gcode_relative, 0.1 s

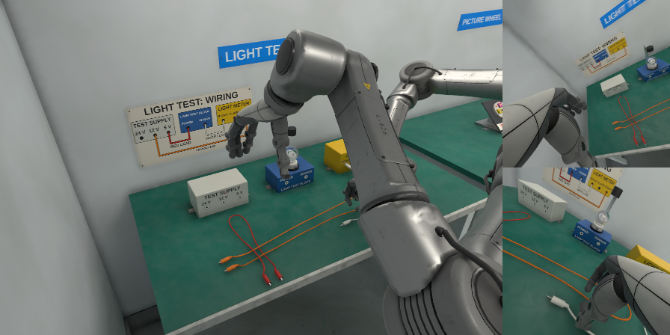R 488 36 47, 3 13 -99, 97 -25 -1, 8, tips 17 33 122, 18 68 124, 7 46 80, -11 44 71. L 448 505 453, 0 0 -100, -100 0 0, 104, tips 9 10 133, 25 -112 135, 7 -113 135, -11 -113 131. Base. Camera 45 898 777, 64 -57 -52, -68 -73 -4

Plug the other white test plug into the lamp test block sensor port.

T1 G91 G1 X-0.3 Y0.6 Z-0.4 A0.0 B0.0 C0.0 S8.3
